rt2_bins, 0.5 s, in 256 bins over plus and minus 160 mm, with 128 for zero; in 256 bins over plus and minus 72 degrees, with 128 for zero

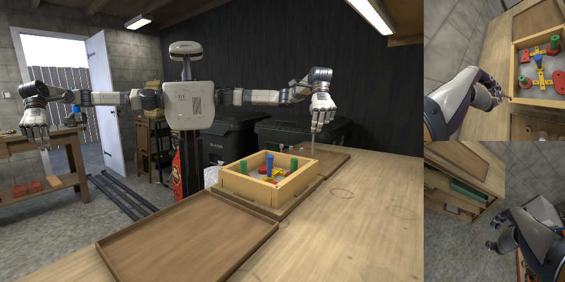R 470 -560 202, -1 0 -100, 94 34 -1, 38, tips 15 20 125, 24 73 125, 7 73 125, -10 40 66, -22 39 60. L 606 435 220, -2 -1 -100, -91 42 1, 8, tips 15 -28 124, 25 -54 126, 6 -48 125, -10 -42 56, -22 -42 51. Base. Camera 1307 -77 384, -96 15 -24, 17 99 -4

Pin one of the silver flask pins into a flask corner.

0 128 128 128 128 128 128 153 128 128 128 128 128 128 128 128 128 128 128 128 128 128 128 139 120 118 128 128 128 255 128 128 128 128 128 128 128 128 128 128 128 128 128 128 128 128 128 128
